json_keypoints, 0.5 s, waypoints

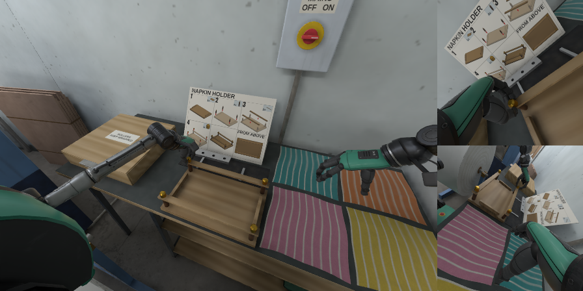R 533 -180 169, 1 0 -100, 9 100 0, 96, tips 15 -12 123, 21 106 124, 4 106 125, -13 107 122, -28 104 102. L 525 348 98, 1 5 -100, -100 0 -1, 17, tips 15 -31 125, 23 -63 125, 6 -63 125, -10 -43 57, -22 -41 52. Base. Head 22 38. Camera 99 32 602, 70 30 -65, 37 -93 -2
{"right": {"points": [532.4, -180.1, 289.1, 528.0, -237.5, 168.9, 538.7, -122.0, 169.4], "thumb": [15.0, -12.1, 123.0], "index": [21.1, 105.7, 124.2], "middle": [4.0, 106.4, 125.3], "ring": [-12.5, 106.7, 121.6], "little": [-28.1, 104.4, 102.2]}, "left": {"points": [524.3, 341.3, 217.7, 506.7, 347.8, 97.7, 543.5, 347.6, 98.0], "thumb": [14.8, -31.2, 124.6], "index": [23.5, -63.2, 125.0], "middle": [6.4, -62.8, 125.1], "ring": [-9.7, -42.6, 57.0], "little": [-21.5, -41.3, 52.2]}, "base": [0.0, 0.0, 0.000], "head": [0.384, 0.663]}

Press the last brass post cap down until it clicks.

{"right": {"points": [532.4, -180.2, 289.2, 528.0, -237.5, 169.0, 538.7, -122.0, 169.4], "thumb": [14.9, -12.0, 123.1], "index": [21.1, 105.6, 124.3], "middle": [3.9, 106.3, 125.3], "ring": [-12.6, 106.7, 121.6]}, "left": {"points": [524.4, 341.4, 217.4, 505.0, 347.8, 97.5, 545.5, 347.6, 97.8], "thumb": [14.7, -28.3, 124.6], "index": [23.5, -64.4, 126.0], "middle": [6.4, -64.7, 126.1], "ring": [-9.7, -41.6, 60.9], "little": [-21.5, -39.3, 56.2]}, "base": [0.0, -0.2, 0.000], "head": [0.387, 0.660]}
